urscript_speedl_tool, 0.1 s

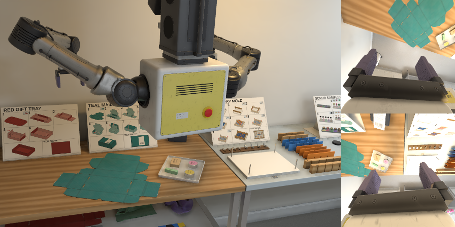R 242 484 2097, 0 100 0, 90 0 44, 94. L -424 450 1554, 0 100 0, 90 0 44, 94. Base. Camera 985, 2 34 94, 100 -5 0

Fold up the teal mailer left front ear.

speedl(in_tool([0.000, 0.000, 0.000, 0.00, 0.00, 0.00]), a=5) # right
rq_move(0) # right
speedl(in_tool([0.000, 0.000, 0.000, 0.00, 0.00, 0.00]), a=5) # left
rq_move(0) # left
set_base([0.029, -0.005, 0.01])
